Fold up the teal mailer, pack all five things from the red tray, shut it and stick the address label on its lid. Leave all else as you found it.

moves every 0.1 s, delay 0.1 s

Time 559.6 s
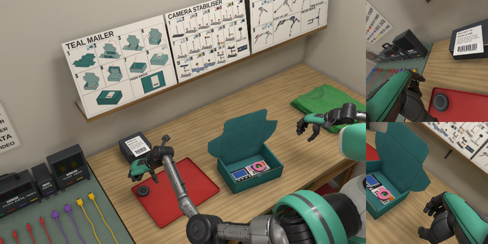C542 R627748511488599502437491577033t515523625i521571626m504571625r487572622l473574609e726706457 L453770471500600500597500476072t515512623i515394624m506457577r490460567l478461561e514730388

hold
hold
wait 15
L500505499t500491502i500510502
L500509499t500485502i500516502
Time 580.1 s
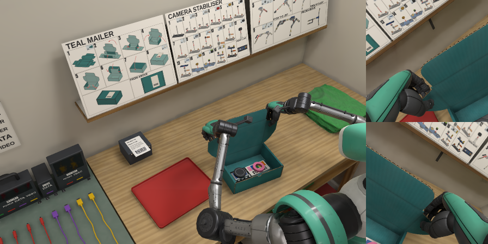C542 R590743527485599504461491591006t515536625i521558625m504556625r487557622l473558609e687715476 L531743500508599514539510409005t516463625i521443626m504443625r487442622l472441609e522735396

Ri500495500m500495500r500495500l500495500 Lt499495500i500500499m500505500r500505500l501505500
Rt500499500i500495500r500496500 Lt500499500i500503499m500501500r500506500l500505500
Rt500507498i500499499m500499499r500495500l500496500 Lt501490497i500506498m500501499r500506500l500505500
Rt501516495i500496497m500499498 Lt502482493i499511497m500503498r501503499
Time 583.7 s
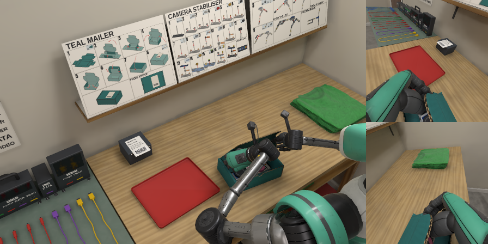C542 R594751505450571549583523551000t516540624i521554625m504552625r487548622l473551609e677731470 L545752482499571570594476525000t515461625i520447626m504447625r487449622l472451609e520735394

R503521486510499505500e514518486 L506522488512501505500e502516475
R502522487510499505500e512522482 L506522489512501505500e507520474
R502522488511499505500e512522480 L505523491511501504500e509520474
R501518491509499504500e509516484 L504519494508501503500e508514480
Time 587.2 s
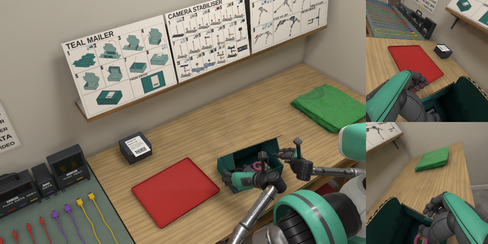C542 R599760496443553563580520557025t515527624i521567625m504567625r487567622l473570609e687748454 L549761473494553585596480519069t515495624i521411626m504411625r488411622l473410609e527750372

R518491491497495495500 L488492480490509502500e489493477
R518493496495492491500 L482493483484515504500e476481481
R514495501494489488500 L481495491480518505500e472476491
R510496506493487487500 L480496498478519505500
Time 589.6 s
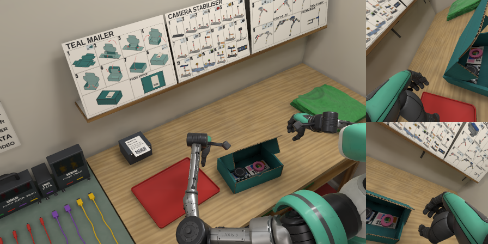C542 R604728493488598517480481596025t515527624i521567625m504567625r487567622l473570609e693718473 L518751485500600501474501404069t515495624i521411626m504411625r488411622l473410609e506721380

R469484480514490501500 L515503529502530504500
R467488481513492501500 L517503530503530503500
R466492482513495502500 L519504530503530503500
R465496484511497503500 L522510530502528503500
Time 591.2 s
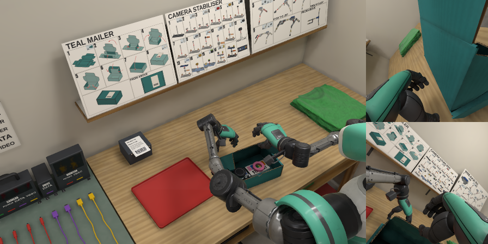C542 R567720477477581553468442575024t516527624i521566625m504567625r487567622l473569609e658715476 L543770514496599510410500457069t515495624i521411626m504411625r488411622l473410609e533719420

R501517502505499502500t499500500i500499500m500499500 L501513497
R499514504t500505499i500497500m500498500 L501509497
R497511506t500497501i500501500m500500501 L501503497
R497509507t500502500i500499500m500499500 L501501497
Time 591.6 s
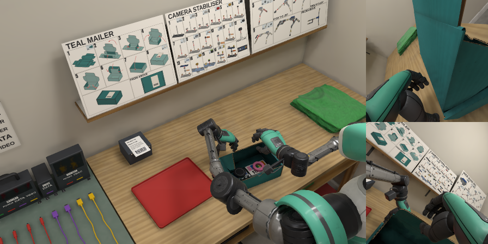C542 R567728479474577558469437571018t515531624i521564625m504564625r487564622l472567609e660718476 L543775512496599509410500457069t515495624i521411626m504411625r488411622l473410609e533721419

R497508506t500497501i500501500m500501500e501499501 L501501497
R498508506 L501501497
R498508506 L501501497
R498505504
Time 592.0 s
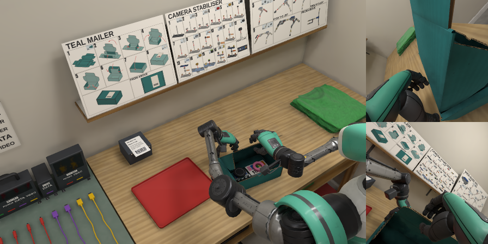C542 R566732482475577558469437571018t515531624i521564625m504564625r487564622l472567609e661718476 L543776511496599509410500457069t515495624i521411626m504411625r488411622l473410609e532723417

hold
hold
hold
Rt500505500i500496500m500495500r500494500l500494500
hold
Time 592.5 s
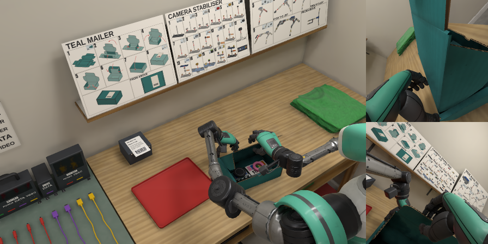C542 R565733483475577558469437571019t515530624i521564625m504565625r487564622l472567609e662719476 L544776511496599509410500457069t515495624i521411626m504411625r488411622l473410609e532723417

Rt500505500i500496500m500495500r500494500l500494500
Rt500505500i500496500m500495500r500494500l500494500
Rt500504500i500496500m500495500r500494500l500494500
Rt500504500i500496500m500495500r500494499l500494500
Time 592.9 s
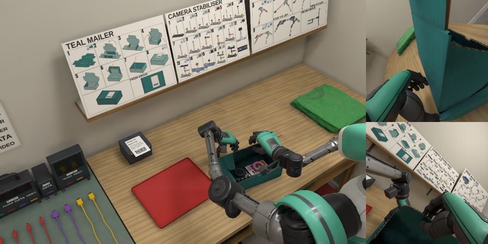C542 R565733483475577558469437571007t515536625i521559625m504558625r487556622l472559610e662719475 L544776511496599509410500457069t515495624i521411626m504411625r488411622l473410609e532723417

Rt500505500i500495500m500495500r500496499l501495500
Rt500505500i500495500m500495500r500499499
Rt499500500i500495500
Rt500508497i500497499m500498499r501498499l500497499
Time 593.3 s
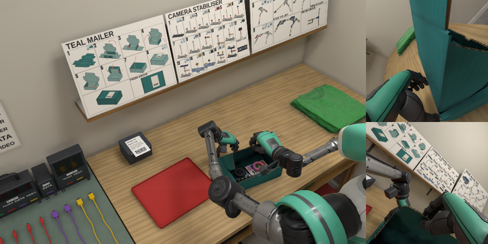C542 R565733483474577558468437571000t515538625i521554626m504553626r487553622l473553610e662719476 L544776511496599509410500457069t515495624i521411626m504411625r488411622l473410609e532723417

Rt502521491i500492496m501495497
Rt504532484i499487493m501493495r501497499
Rt504533483i499486493m501492495r501496499
Rm500491495l501498499
Rt504531484i499485493r500496498
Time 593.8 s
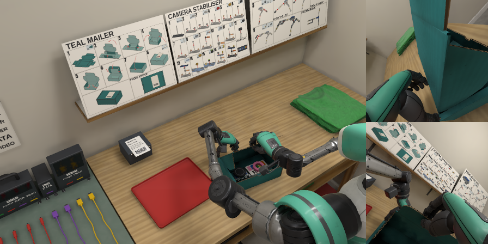C542 R565733483475578558468437571000t516541624i521553625m505553625r488553622l472552609e662719476 L544776511496599509410500457069t515495624i521411626m504411625r488411622l473410609e532723417

Rr500495498
hold
R501500499504501502500
R502502497510501505500
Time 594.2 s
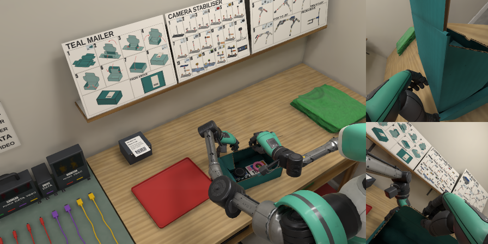C542 R565733483475577559468436570000t516540624i523552625m503552625r487552621l473552609e662719476 L544776511496599509410500457069t515495624i521411626m504411625r488411622l473410609e532723417

R502503496514500507500
R502503496516500508500
R502504496516500508500e497502498
R501505496516500508500e495502498
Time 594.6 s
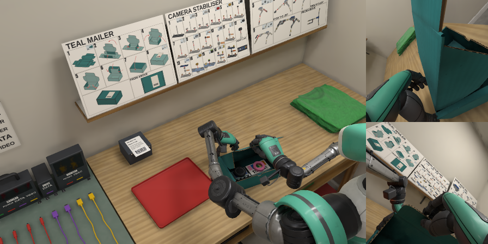C542 R566734482468560573475420555000t516540624i523552625m503552625r487552621l473553609e662720475 L544776511496599509410500457069t515495624i521411626m504411625r488411622l473410609e532723417

R501505496517500509500e496507496
R502506496516501509500e498515493
R502507495516501509500e499520490
R502510495516500508500m501492496l502495498e500522489
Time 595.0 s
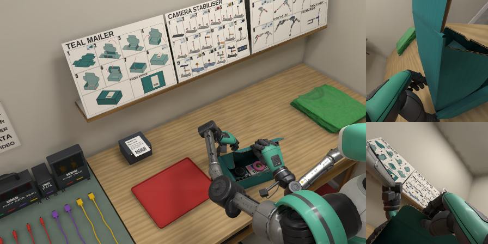C542 R566735481463537585484407534000t516540624i523552625m503552625r487553622l473555610e661723473 L544776511496599509410500457069t515495624i521411626m504411625r488411622l473410609e532723417

R503511495515500508500e501522488
R502513495513500507500e501521487 Lt500501501
R502514496510500506500i496484492r501494497e501521486 Li500500499
R502515497507500505500e502520486
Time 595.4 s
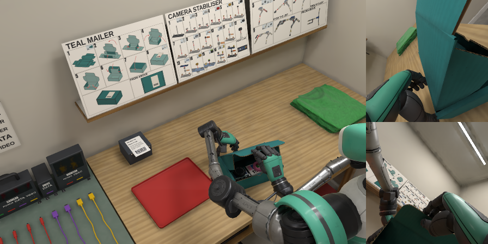C542 R567739478460515590492401513000t516541624i523553625m503553625r487553622l473557610e661732469 L544776511496599509410500457069t514495624i521411626m504411625r488411622l473410609e532723417

R501513500504501504500e502516488 Li500498500
R500508503 Lt502495500i500500501m500502500
Lt502490500i500503501m500503500
R499502504500500501500t504530485r502493497l502494498 Lt502486499i500506500m500504499
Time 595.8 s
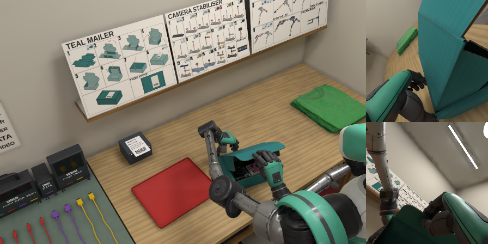C542 R568742476460509591495400507000t515541624i522553625m503553626r487554622l473556610e662738464 L544776511496599509410500457067t513494625i520411626m504412625r488411622l473410609e532723417

Lm500502500
Lt502497500
R499505505t503525489i498486494m502492496r501494497 Lt501505500i501501500m500498500
R499511505500501502500t503522491i498488495l501495498e503511491 Lt501507500i501499500m500498500
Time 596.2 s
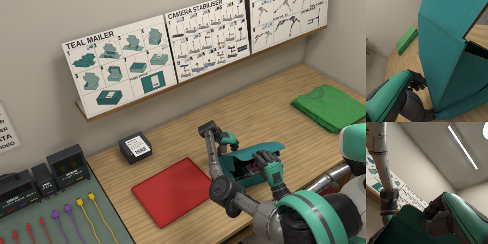C542 R568743476460508591495400506000t515541624i522553625m503553626r488554622l473556610e662738464 L544776511496599509410500457054t514484624i520415626m504415625r488411622l473410609e532723417

R499516506t502520492i499489495m501493496e503515488 Lt502507500m500498500
R498518508t502518493i500490496m500494497r501495498 Lt502506500i502498500
R497517511t502517493i500491496l500498499 Lm500499500
R496516512t502517494r500496498l500501500 Lt502505500
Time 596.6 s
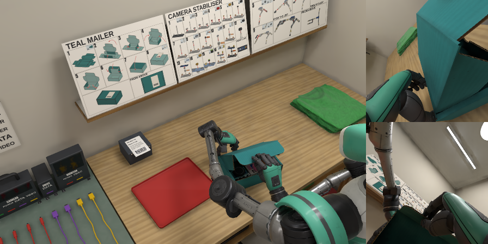C542 R567748477460506591497400505000t515541624i521553625m504554625r488553621l474552608e663742461 L544776511495599509410500456061t513489624i519415626m504413625r488411622l473410609e532723417

R497513510499500500500i499492497l499502501 Li501498500
Ri499493498m500494498r500498499l499502501
Rt502517494
Li502498500
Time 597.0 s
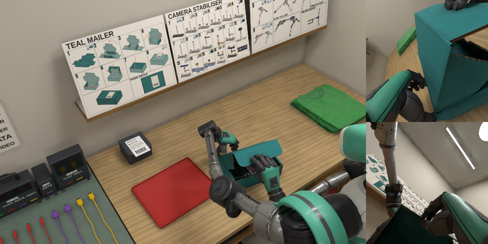C542 R567751478460505591497400504001t515539625i520554625m504556626r487554621l473554609e662743460 L544776511495599509410500456063t513491624i519414626m504412625r488411622l473410609e532723417

hold
R498505506497501499500t501509497i500496498m500496498r500498499
R498505506496503499500t500501500i500499500m500499500r500499500 Lt502503500
R498506506495503499500t500499500i500501500m500501500r500501500l500501500
R498507506495502498500t500499500i500502500m500501500r500502500l500502500
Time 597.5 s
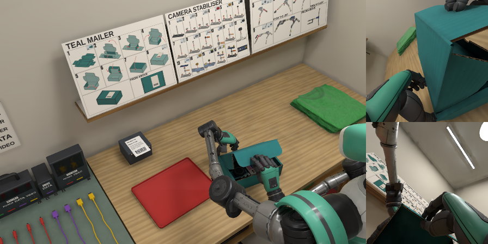C542 R566752479462506592497400505005t515537625i520555626m504557626r487554622l473554609e661744459 L544776511495599509410500456064t513492624i519414626m504412625r488411622l473410609e532723417

R498507506495501498500t501500499i500502499m500502499r500502500l500503500
R498507507495500498500t501500499i500502499m500501499r500503500l500504500 Lm500499500
R498508507494500498500t501494499i500507500m500506500r500505500l499509500
R498510506493500497500t500488498i500513499m501510499r500511500l500509500
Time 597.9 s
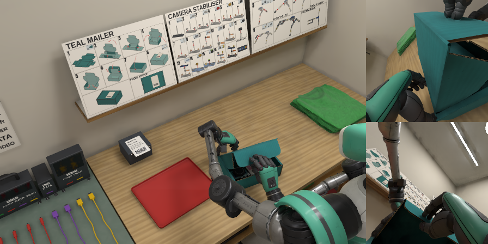C542 R566754480463512592495401511012t515533625i520559625m503562626r487557622l473558609e661744458 L544776511496599509410500456065t513493624i520414626m504412625r488411622l473410609e532723417

R499511506492500497500t500488498i501514499m501511499r501509500l500508500
R498510507492500497500t500494500i501509500m501509499r500509500l500508500
R497509507493500497500i501501501
R497508507494500497500t500502501i500497501m501501500
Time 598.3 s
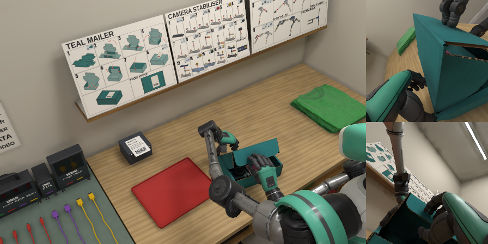C542 R565759482463522590492402520037t515522624i521573625m504575624r487569622l473569609e662745458 L544776511496599509410500456065t513493624i520414626m504411625r488411622l473410609e532723417

R498507508494501497500i500494500m500498500
R497506509494501497500m500495501
R497504509495500498500i500492499m499494501
R498503509496500498500i500494499
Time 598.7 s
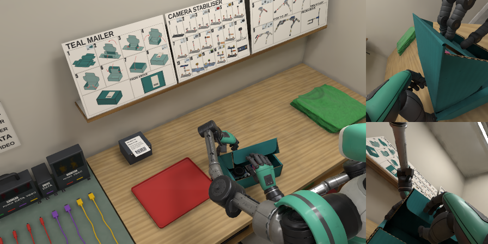C542 R564761484464529589489404527033t515524625i521571626m504573625r487570622l473571609e662745458 L543776511496599509410500456065t513493624i520414626m504411625r488411622l473410609e532723417

R501497501i500495500e501496504
R506488488i500499500e503497504
R509479479496500499500i500502500e507498504
R509474478491500496500i500503500e509497504
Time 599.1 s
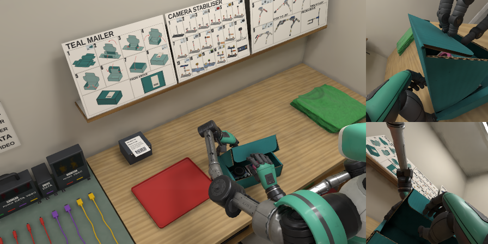C542 R565758481465532588488405530028t515524625i521566625m504569625r487570622l473571609e663744459 L543776511496599509410500456066t513493624i520413626m504411625r488411622l473410609e532723417

R508472481487500495500e507497504
R507474484485501494500e504498502
R506479486484501493500e501500501
R505480487484500493500e498500500
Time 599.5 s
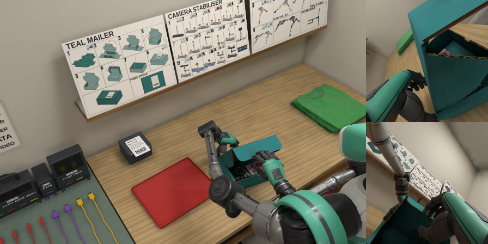C542 R569748473469552580481414548030t515524625i521569625m504569625r487570622l473571609e666743460 L544776511496599509410500456067t514494624i521413626m504411625r488411622l473410609e532723417

R504482491484500494500e495500500
R501484497484500494500e493498500
R498485503484500493500
R497485507485500493500
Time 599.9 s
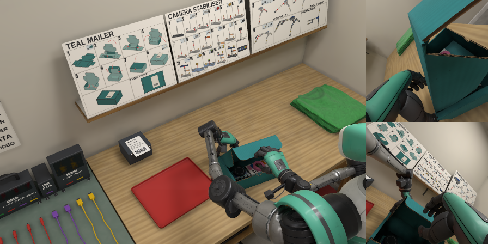C542 R570742470474572564473431567030t515524625i521569625m504569625r487570622l473571609e664743460 L544776511496599509410500457067t514494624i521412626m504411625r488411622l473410609e532723417

R496486510485500494500
R496486511484500494500
R496487512484500494500
R495487512484500494500
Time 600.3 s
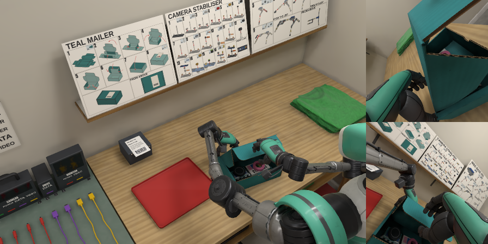C542 R569737474482588545467452581030t515524625i521569625m504569625r487570622l473571609e659742460 L544776511496599509410500457067t514494624i521412626m504411625r488411622l473410609e532723417

R496490508488500495500
R498494503
R500498501499500499500
hold
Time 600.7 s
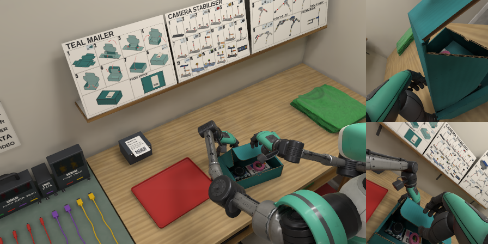C542 R568734476487594532465466587030t515524625i521569625m504569625r487570622l473571609e653740460 L544776511496599509410500457067t514494624i521412626m504411625r488411622l473410609e532723417

hold
R497498508505500502500t500495500i500506500m500505500r500505500l500506500e505497505 L501500500
R494497516508500504500t500489500i500511500m500511500r500510500l500511500e508495508 L501500501500501500500
R494497519509500504500t500487500i500513500m500513500r500512500l500513500 L501500502
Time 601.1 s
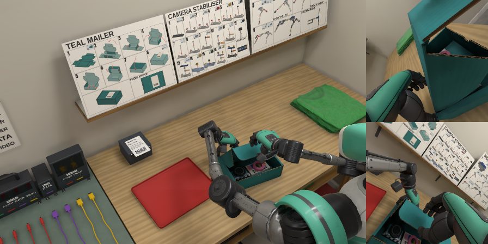C542 R567733478486592536465461586034t515522625i521571625m504571625r487572622l473574609e654739461 L544776511496599509410500457067t514494624i521412626m504411625r488411622l473410609e532723417

R494497519510500504500 L501500502500501500500t501501500i500499500
R493497519510500505500 L501499502
R493499518509500504500 L501499502500501501500
R496508511504500502500
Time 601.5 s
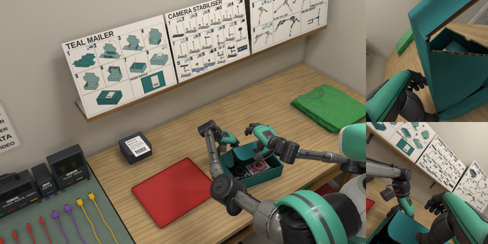C542 R563732487481585548468448579056t515511625i521582625m504583626r487583622l473585609e657738463 L544776512496600509409500458068t515495624i521412626m504411625r488411622l473410609e533722418

R499517503498500500500
R501520497491499497500
R502518495485499494500
R503519493483500493500
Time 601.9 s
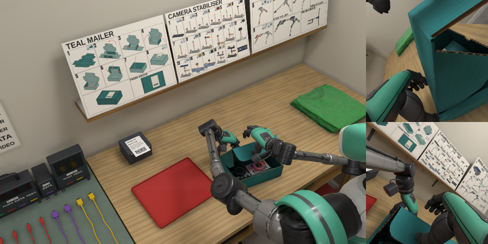C542 R563738488482589542467454582056t515511625i521582625m504583626r487583622l473585609e658739462 L544776512495599509409499458068t515495624i521412626m504411625r488411622l473410609e534722419

R503520493484500493500e494502497
R503520494486500494500e496501497
R503519495488500495500
R501517497493500497500
